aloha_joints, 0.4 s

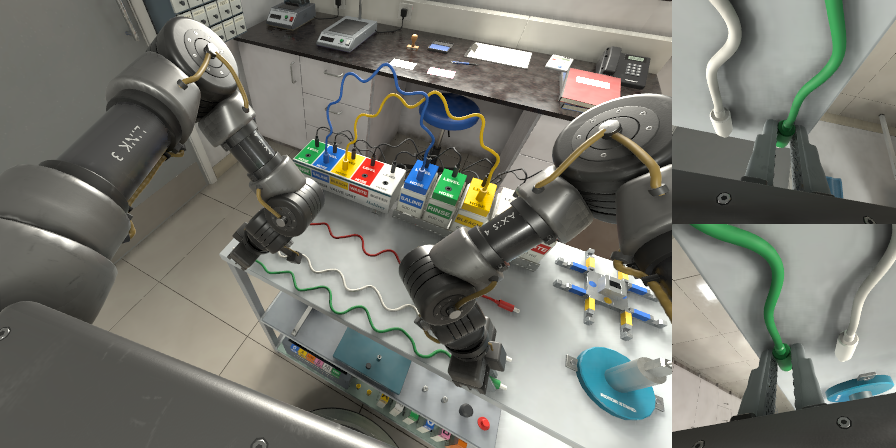R joints 95 -9 -136 120 -73 7 -49, 325 -200 16, -9 -57 -82, 99 -15 0, 15. L joints 97 15 -145 118 -75 -17 -87, 424 359 16, 10 57 -82, -98 18 0, 14. Torso joints 741. Base. Camera 121 24 612, 60 20 -78, 32 -95 0
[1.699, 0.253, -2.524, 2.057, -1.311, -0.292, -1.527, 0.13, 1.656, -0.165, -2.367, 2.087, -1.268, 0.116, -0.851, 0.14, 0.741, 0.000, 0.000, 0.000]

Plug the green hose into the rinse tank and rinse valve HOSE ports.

[1.749, 0.311, -2.501, 2.088, -1.280, -0.277, -1.576, 0.00, 1.701, -0.114, -2.333, 2.147, -1.245, 0.093, -0.843, 0.00, 0.742, 0.000, 0.000, 0.000]
